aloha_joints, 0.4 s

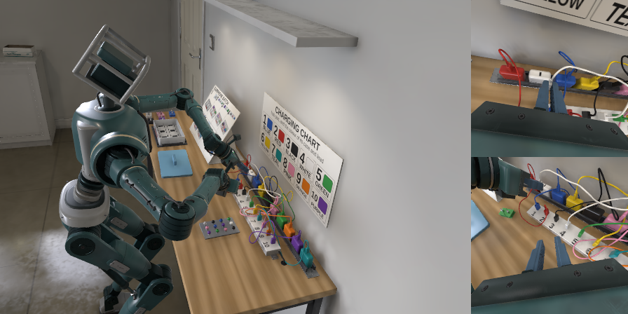R joints 78 69 -91 127 -110 36 13, 445 -150 111, 46 57 -68, 78 -63 0, 21. L joints 91 18 -108 99 -142 68 95, 570 18 88, 73 -6 -68, -6 -100 1, 6. Torso joints 305. Base. Camera 54 -1257 910, 30 82 -49, 95 -31 6
[1.587, 0.322, -1.878, 1.722, -2.472, 1.190, 1.654, 0.05, 1.356, 1.209, -1.582, 2.215, -1.921, 0.629, 0.221, 0.19, 0.305, 0.000, 0.000, 0.000]

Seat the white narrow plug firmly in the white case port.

[1.582, 0.297, -1.879, 1.710, -2.494, 1.254, 1.703, 0.00, 1.355, 1.209, -1.582, 2.216, -1.922, 0.629, 0.222, 0.19, 0.305, 0.000, 0.000, 0.000]
